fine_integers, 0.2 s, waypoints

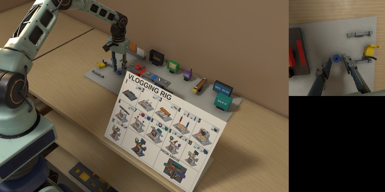R 641 93 40, 0 -1 -100, -17 98 -1, 41. Base. Camera -198 -658 912, 60 41 -69, 61 -79 5
64063,9317,4025,2729,-31291,110,4083,0,0,0

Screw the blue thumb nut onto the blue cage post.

64063,9316,3425,2737,-31312,109,4083,-6,-22,0
